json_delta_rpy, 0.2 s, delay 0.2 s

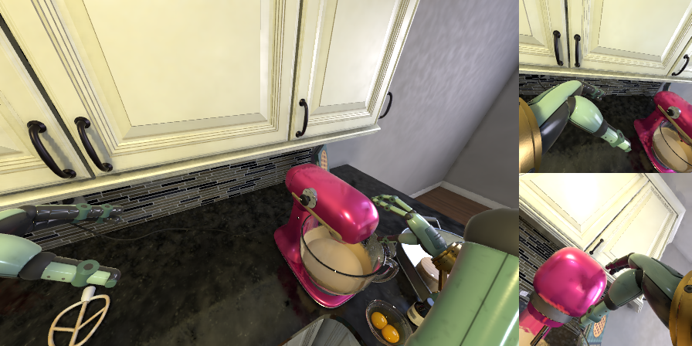R 282 -435 314, 88 10 -46, 47 -4 88, 81, tips 13 -14 102, 18 89 104, 3 88 105. L 313 53 475, 10 -81 -58, -99 -15 5, 81, tips 13 10 103, 18 -89 104, 3 -89 105. Camera 134 -40 632, 77 -37 -52, -43 -90 0

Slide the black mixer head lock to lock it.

{"right": {"position": {"x": 25.4, "y": -21.0, "z": 6.2}, "rotation": {"roll": 5.1, "pitch": 8.5, "yaw": 2.9}, "grip": 0.83, "middle": {"middle_x": 0.0, "middle_y": -7.7, "middle_z": 0.1}}, "left": {"position": {"x": 0.8, "y": -0.1, "z": -0.2}}}
